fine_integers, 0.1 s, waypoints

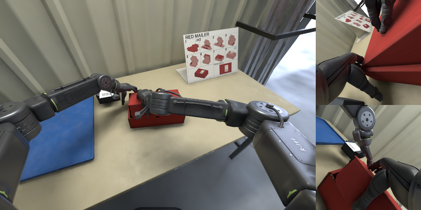R 545 73 896, 27 15 -95, 83 45 31, 81, tips 14 -18 99, 18 84 106, 3 87 105, -10 86 103, -23 83 88. L 649 154 833, 7 -6 -100, -71 70 -9, 81, tips 13 11 103, 18 -81 106, 3 -90 105, -11 -90 103, -23 -87 86. Base. Head 0 47. Camera 134 1 1335, 68 0 -73, 0 -100 0
54456,7277,89594,15065,25378,4072,8060,1409,-1754,9907,1762,8406,10577,322,8714,10514,-1030,8640,10268,-2336,8311,8837,64910,15377,83268,-11894,28659,-1304,8060,1276,1080,10315,1812,-8074,10597,324,-8988,10505,-1076,-8976,10255,-2311,-8670,8639,0,0,0,16,8216

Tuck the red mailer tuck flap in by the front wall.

54185,7138,89676,14886,25131,4588,7288,1069,-1113,10191,1820,8198,10583,321,8423,10509,-1060,8595,10209,-2335,8206,8939,64800,15297,83262,-11845,28663,-1286,8060,1272,1080,10319,1841,-8041,10607,374,-8877,10510,-1074,-8973,10258,-2340,-8688,8644,19,56,-5,-7,8216
